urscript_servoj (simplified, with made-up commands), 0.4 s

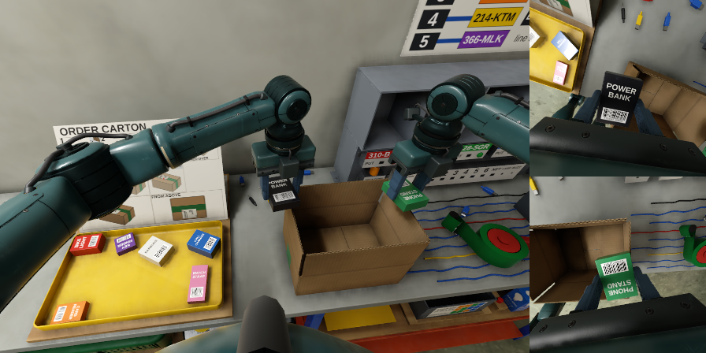R joints 66 52 -63 93 76 -98 21, 489 -299 250, -1 0 -100, 27 -96 0, 53. L joints 74 3 -74 72 70 -99 80, 492 -35 246, 0 0 -100, 26 -97 0, 58. Torso joints 483. Base. Head 0 44. Camera 112 -1 655, 72 0 -70, 0 -100 0
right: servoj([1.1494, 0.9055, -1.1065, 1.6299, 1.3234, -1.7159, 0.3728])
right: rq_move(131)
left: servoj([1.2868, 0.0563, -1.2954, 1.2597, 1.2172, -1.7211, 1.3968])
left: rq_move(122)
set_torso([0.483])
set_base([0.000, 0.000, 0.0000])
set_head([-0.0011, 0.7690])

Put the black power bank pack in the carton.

right: servoj([1.1515, 0.9023, -1.1076, 1.6314, 1.3220, -1.7196, 0.3771])
right: rq_move(154)
left: servoj([1.2859, 0.0624, -1.2933, 1.2671, 1.2179, -1.7203, 1.3976])
left: rq_move(145)
set_base([-0.001, -0.045, -0.1317])
